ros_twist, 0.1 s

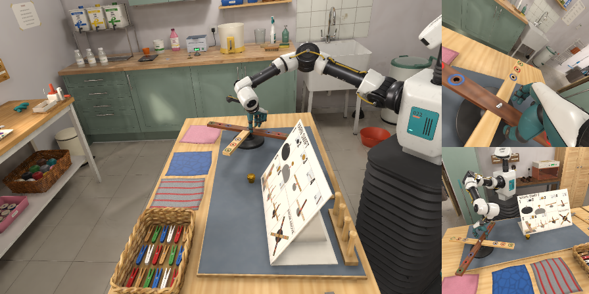R 342 -615 101, 3 -3 -100, -89 -46 -1, 55, tips 15 12 124, 24 82 126, 6 82 126, -10 40 66, -21 39 59. Base. Camera 1126 396 770, -43 -74 -51, -83 55 -10

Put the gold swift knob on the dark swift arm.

twist: {linear: {x: -0.001, y: 0.001, z: 0.091}, angular: {x: 0.00, y: 0.00, z: 0.00}}
gripper: {position: 0.055}
thumb: {thumb_x: 0.000, thumb_y: 0.000, thumb_z: 0.000}
index: {index_x: 0.000, index_y: 0.000, index_z: 0.000}
middle: {middle_x: 0.000, middle_y: 0.000, middle_z: 0.000}
ring: {ring_x: 0.000, ring_y: 0.000, ring_z: 0.000}
little: {little_x: 0.000, little_y: 0.000, little_z: 0.000}
cmd_vel: {linear: {x: 0.000, y: 0.000}, angular: {z: 0.00}}
